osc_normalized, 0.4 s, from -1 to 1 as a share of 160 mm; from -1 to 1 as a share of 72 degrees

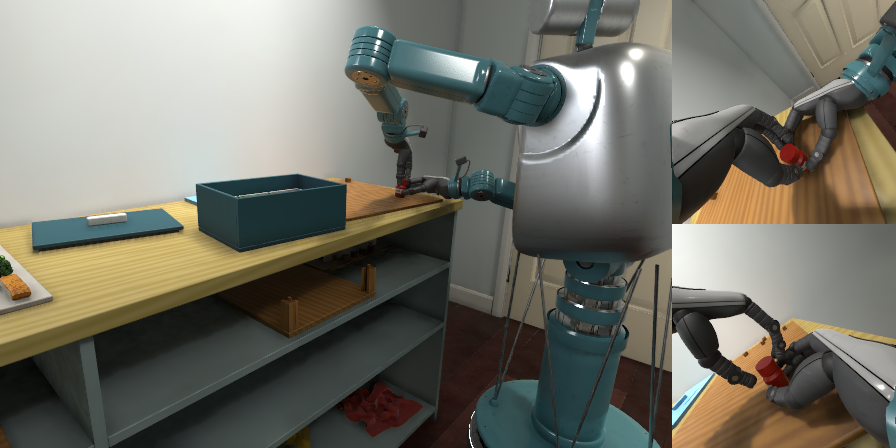R 494 158 830, 41 88 -24, 91 -42 0, 27, tips 15 25 124, 24 67 126, 6 67 125. L 495 165 864, 0 1 -100, -56 83 0, 35, tips 15 -22 125, 24 -72 125, 7 -72 125. Base. Camera -412 1042 1068, 79 -56 -27, -57 -82 2

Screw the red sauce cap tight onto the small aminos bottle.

[0.000, 0.000, 0.000, 0.000, 0.000, 0.000, 0.51, 0.000, 0.000, 0.000, 0.000, 0.000, 0.000, 0.000, 0.000, 0.000, 0.003, -0.005, 0.004, 0.001, 0.003, 0.467, 0.27, 0.000, 0.000, 0.000, 0.000, 0.000, 0.000, 0.000, 0.000, 0.000, 0.000, 0.000, 0.000]
